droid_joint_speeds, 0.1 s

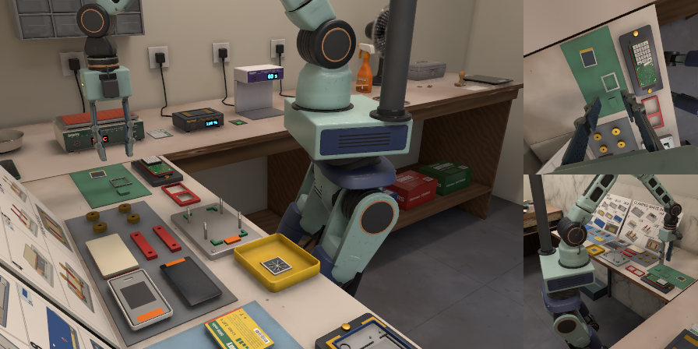R joints -8 34 -12 103 9 44 64, 524 -9 98, 0 0 -100, -95 -31 0, 47. Torso joints 398. Base. Camera 374 976 414, -18 -91 -38, -98 20 0

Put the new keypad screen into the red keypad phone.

[0.40, 0.36, 0.00, -0.63, 0.04, 0.27, -0.35, 0.66, 0.000, 0.000, 0.000, 0.00]
